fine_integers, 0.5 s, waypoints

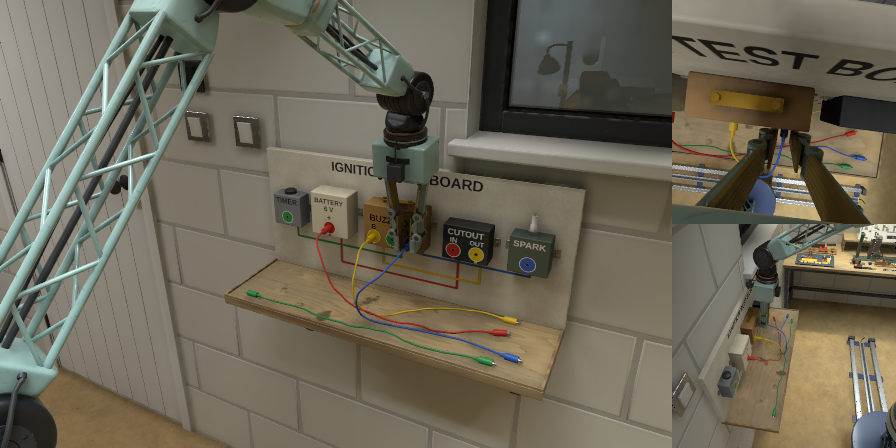R 850 -208 182, 9 1 -100, -1 -100 -1, 23. Camera -186 -646 706, 79 47 -39, 50 -86 -3
85045,-20788,18177,-31304,102,-1423,2330

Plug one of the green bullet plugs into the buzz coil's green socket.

81657,-25312,20802,-31164,4446,-1316,2334
